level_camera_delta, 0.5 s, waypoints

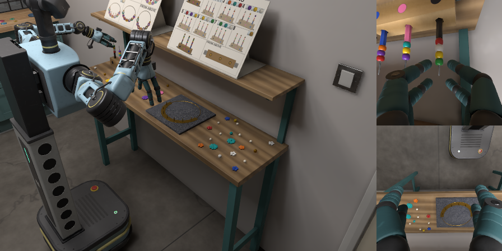R -164 635 1094, -1 100 0, -67 0 74, 112, tips 19 -66 131, 19 66 131, -19 66 131, -19 -66 131. L -472 752 1934, 75 54 37, -44 0 90, 24, tips 19 20 131, 19 -20 131, -19 -19 131, -19 19 131. Base. Camera 1706, 0 58 81, 100 -1 0

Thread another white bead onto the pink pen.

R500500499500500500500m500500500r500500500 L409555457497562515504t500502500i500498500m500497500r500503500 B500500500
